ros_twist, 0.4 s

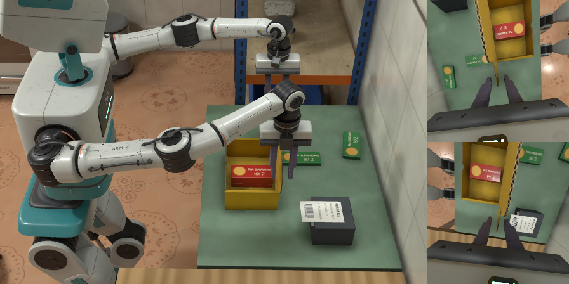R 621 -134 1025, 0 -1 -100, 100 -1 0, 35. L 624 179 1025, 0 -5 -100, -100 2 0, 36. Base. Camera 466 -1223 2083, -2 76 -66, 100 1 -1

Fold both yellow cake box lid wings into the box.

right_twist: {linear: {x: -0.001, y: 0.004, z: -0.001}, angular: {x: 0.00, y: 0.00, z: 0.00}}
right_gripper: {position: 0.000}
left_twist: {linear: {x: 0.000, y: 0.000, z: 0.000}, angular: {x: 0.00, y: 0.00, z: 0.00}}
left_gripper: {position: 0.000}
cmd_vel: {linear: {x: 0.000, y: 0.000}, angular: {z: 0.000}}
